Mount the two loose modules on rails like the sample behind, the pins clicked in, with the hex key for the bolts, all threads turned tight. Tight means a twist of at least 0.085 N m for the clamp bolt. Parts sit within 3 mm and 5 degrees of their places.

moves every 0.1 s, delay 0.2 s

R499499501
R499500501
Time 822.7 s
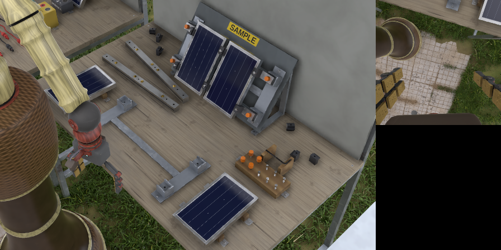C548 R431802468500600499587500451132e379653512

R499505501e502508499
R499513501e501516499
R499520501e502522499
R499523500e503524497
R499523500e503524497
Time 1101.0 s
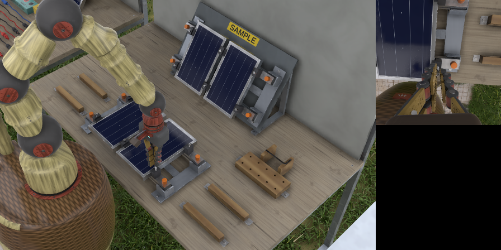C548 R470837517499600501575501434006e419678498

R499508500
R499505499
R499504499
R499504500
R499502500
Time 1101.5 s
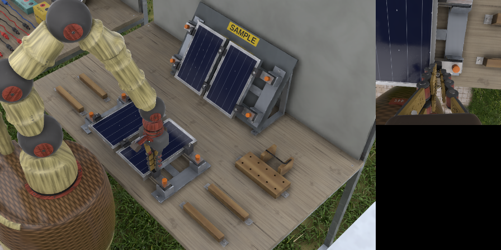C548 R470842517500600501576501434006e424681500

hold
hold
R499499499500500500516
hold
hold
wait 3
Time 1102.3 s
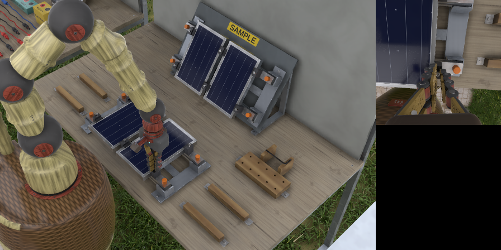C548 R470844517500600501576501434006e425682500

hold
hold
R500491499
R500478499
R505472500502508500496
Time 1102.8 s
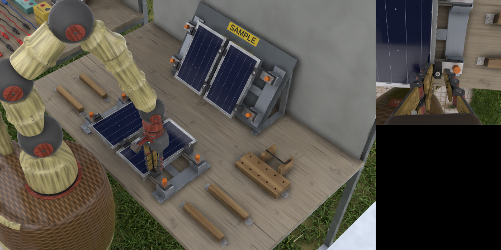C548 R470844517500600501576501434022e425682500

R515475501506522500500
R525484501510535501500
R533492501513544502500
R535498501514548503500
R535498501515548504500
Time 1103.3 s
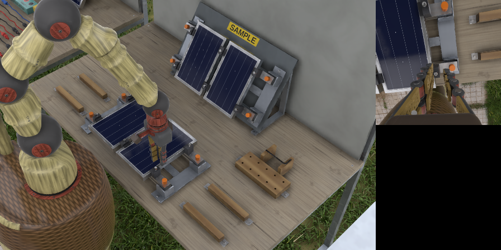C548 R476833518501600509553507415018e420678495

R534497500515548506500
R533497500516547507500
R533497501517545509500
R532497501518544511500
R532498501518542512500
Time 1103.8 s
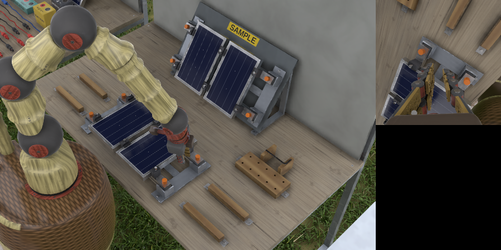C548 R495832518510594533466534412018e429682491

R532498501519541513500
R531497502520539514500
R529497502520538514500
R529497501521536515500
R528497502522534516500
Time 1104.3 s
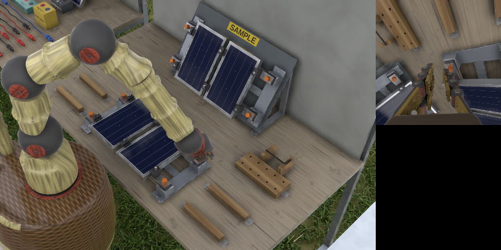C548 R514831519521583552410537478018e441687485

R529497502522533517500
R528497502522531517500
R527497501523529517500
R526497502523528516500
R526497502524527516500
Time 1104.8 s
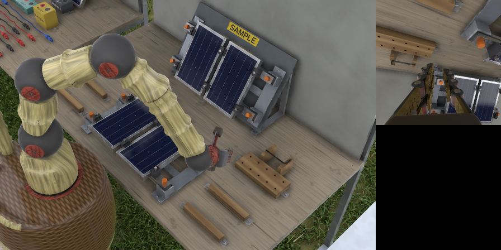C548 R531830520535568565411501546018e452694481

R525498502525526516500
R525499502525524516500
R525500502525522516500
R524502502525520516500
R523503503525520515500
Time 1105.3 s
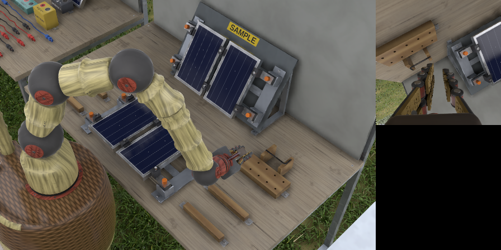C548 R546830520550550571450450571018e462703478

R521505504525519514500
R520508504526517513500
R518512504527516513500
R516516505527515512500
R514525507523512509500
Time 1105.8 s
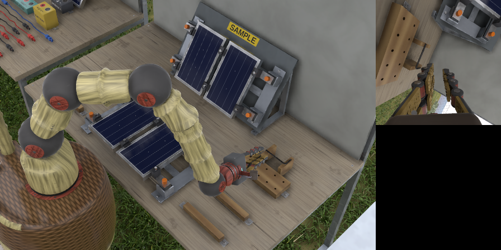C548 R559832521562534571489415551018e473715477

R512539510516509506500
R509544511509505503500
R505537509
R502523506
hold
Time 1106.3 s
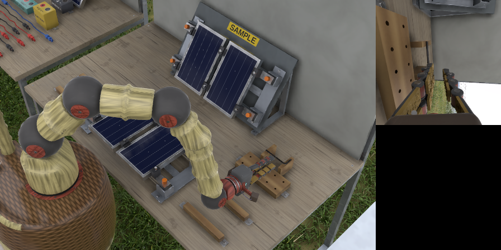C548 R569847524573518566513402513018e485738481

R497500502
hold
R498499501500500500500
R500499502
R501500505
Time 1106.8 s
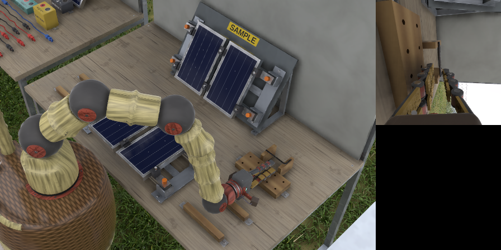C548 R570856526573517566513402512018e487744482

R503500508500499500500
R506500511
R509499512
R511499513
R512498512
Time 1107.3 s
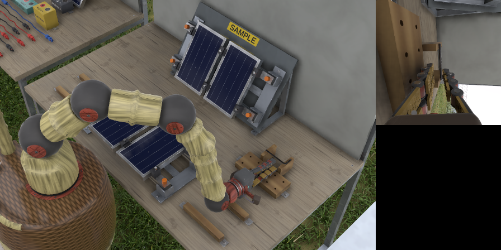C548 R572857529572517567513401511018e488746484

R511499512
R508498509
R504498504
hold
hold
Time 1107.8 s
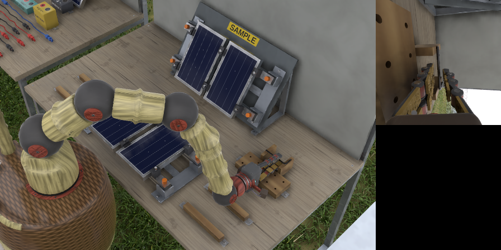C548 R579857535572517567513401511018e489748488

R498498500500500500482
hold
hold
hold
hold
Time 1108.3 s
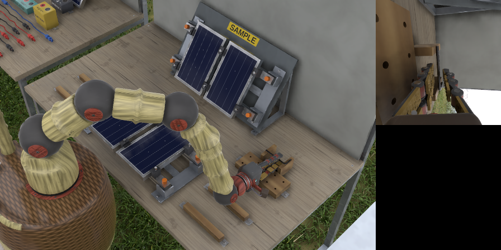C548 R579857535572517567513402511018e489748489

hold
hold
hold
hold
hold
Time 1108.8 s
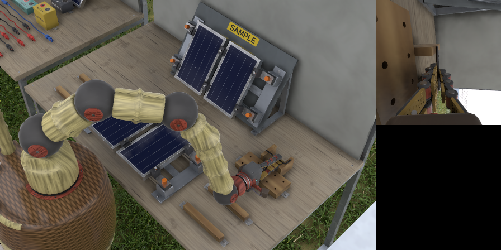C548 R579857536572517567513401511004e489748489

hold
hold
R498491500
R498483500
R499479500
R499481500
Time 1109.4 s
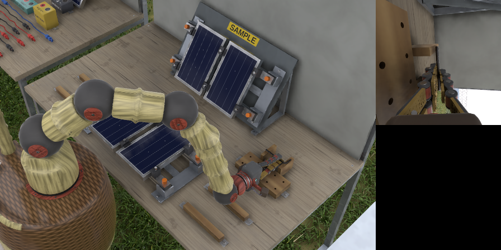C548 R579855535572517567513402511004e489747489

R499488500
hold
hold
hold
hold
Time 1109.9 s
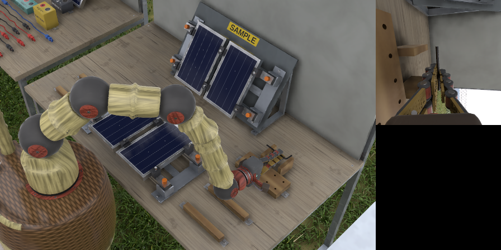C548 R579849535572517567513402512004e487741489

hold
R498497500
R498497501
R498497501
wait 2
R493486496
R486473492499499499500
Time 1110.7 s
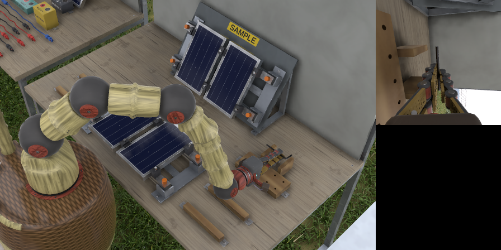C548 R579849536572517567513402512004e487741489

R479465490493495497500
R476467491486491495500
R480475494480486490500
R484484498477483486500
R486490499476481484500
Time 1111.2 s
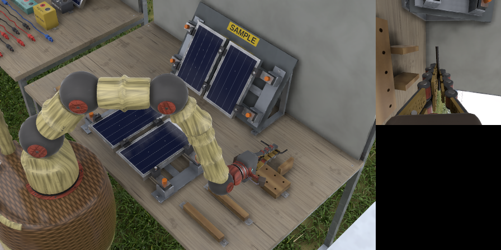C548 R571837532569522569508403523004e481727485

R486491500476480483500
R485490500477480482500
R484490500478479480500
R483491500479478479500
R483493501479477480500
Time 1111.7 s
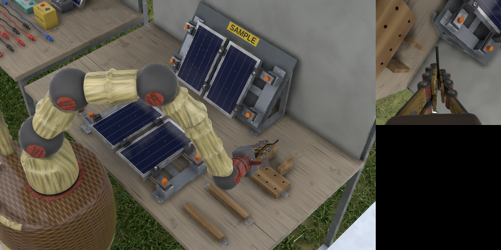C548 R564832531553535577467425557004e475716481

R483494501480477479500
R483493502481476478500
R482495502481475477500
R482495503482474477500
R482496503483473477500
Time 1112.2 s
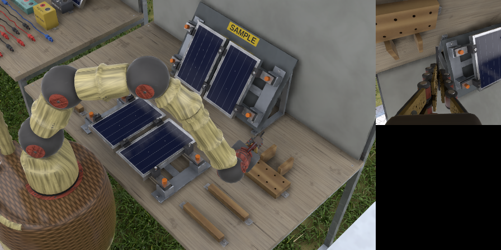C548 R555829531536548580421470554004e470710481

R483496503484473476500
R482497503484471476500
R481497503485470476500
R481497503486469475500
R481497503487469474500
